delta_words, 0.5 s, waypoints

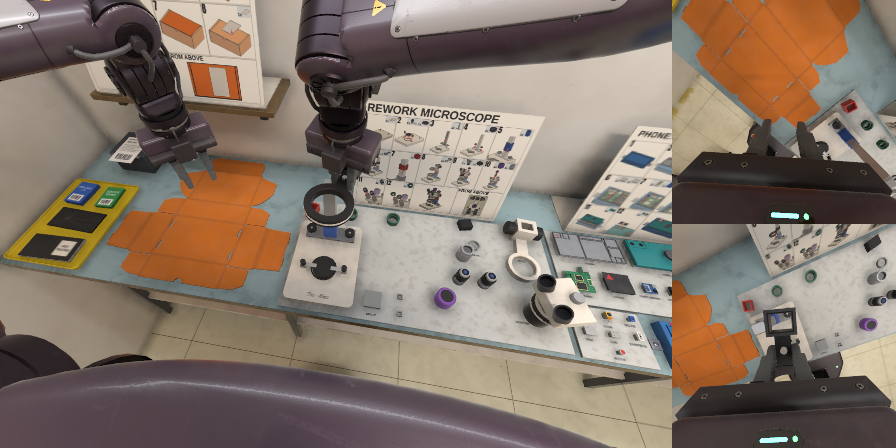R 15 382 367, 3 99 14, 90 3 -44, 21. L -275 408 399, 0 100 0, 85 0 52, 36. Base. Camera 672, 0 82 57, 100 0 0

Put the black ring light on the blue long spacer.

R left 34 down 20 away 4 tipaway 1 ccw 16 tipright 2 close 11 L up 1 near 1 B500500500
